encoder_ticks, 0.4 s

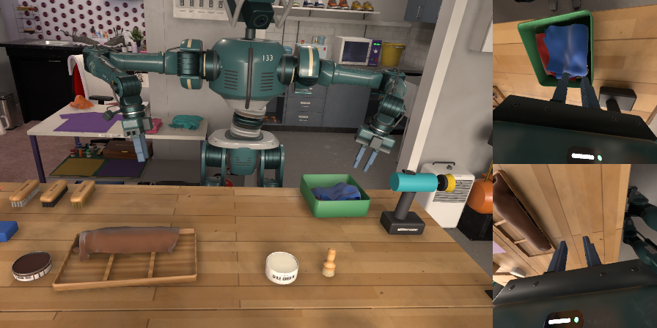R joints 102 79 -107 118 92 -71 -52, 406 -322 172, 17 18 -97, -99 0 -17, 30. L joints 52 85 -57 112 98 -79 10, 371 370 151, 1 -25 -97, 25 94 -24, 24. Torso joints 497. Base. Camera 1352 -60 604, -90 5 -43, 3 100 6
3210,2950,832,3395,3090,1245,1452,30,2636,3016,1398,3322,3165,1147,2161,24,497,0,0,2048

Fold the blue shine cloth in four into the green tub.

3210,2950,832,3394,3090,1245,1452,30,2637,3012,1398,3324,3160,1145,2156,27,497,0,0,2048
